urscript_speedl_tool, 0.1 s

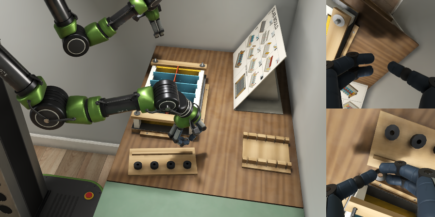R 79 905 901, 4 100 1, -92 4 -39, 8, tips 0 -14 129, 12 7 129, -12 15 131. L -30 812 1478, 19 98 10, -33 -3 94, 21, tips 0 20 129, 12 -18 130, -12 -18 131. Base. Camera 1833, 0 64 76, 100 0 0

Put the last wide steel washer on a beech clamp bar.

speedl(in_tool([-0.122, -0.129, -0.141, 0.00, -0.01, -0.57]), a=5) # right
rq_move(255) # right
set_thumb([0.000, 0.000, 0.000]) # right
set_index([0.000, 0.000, 0.000]) # right
set_middle([0.000, 0.000, 0.000]) # right
speedl(in_tool([0.000, 0.000, 0.000, 0.00, 0.00, 0.00]), a=5) # left
rq_move(213) # left
set_thumb([0.000, 0.000, 0.000]) # left
set_index([0.000, 0.000, 0.000]) # left
set_middle([0.000, 0.000, 0.000]) # left
set_base([0.000, 0.000, 0.00])
